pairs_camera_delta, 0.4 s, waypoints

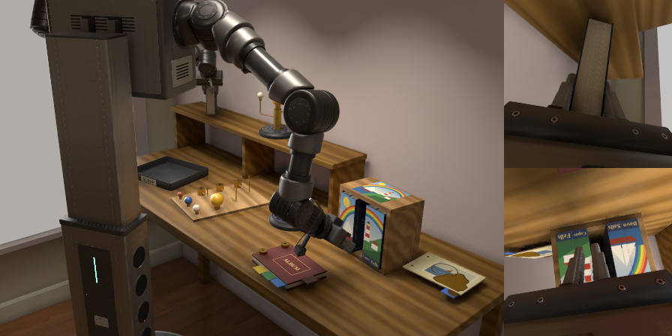R 263 210 1461, 65 44 62, -56 -27 78, 13. L -175 -327 2253, 0 43 90, -100 -1 0, 39. Base. Camera 788, 0 -94 -35

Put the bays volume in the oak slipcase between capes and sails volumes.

R: position x=-62 y=-81 z=+70 rotation rx=-4.4 ry=-25.3 rz=-8.1 | L: position x=+28 y=+14 z=-88 rotation rx=-1.1 ry=+24.1 rz=+9.5 grip=-10 | base forward=+0 left=+0 turn_left=+0.0
